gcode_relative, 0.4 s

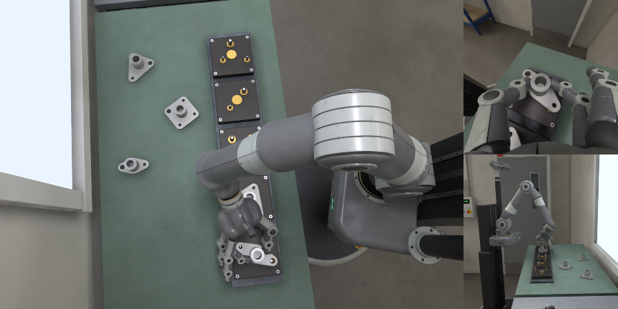R 343 252 126, -48 65 -59, 80 59 0, 30, tips 0 -29 175, 30 95 177, 0 25 178, -30 95 177. Camera 424 201 1095, 3 -20 -98, -98 -17 1

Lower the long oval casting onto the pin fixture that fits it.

G91 G1 X-0.5 Y0.4 Z-3.1 A0.0 B0.0 C0.2 S15.6
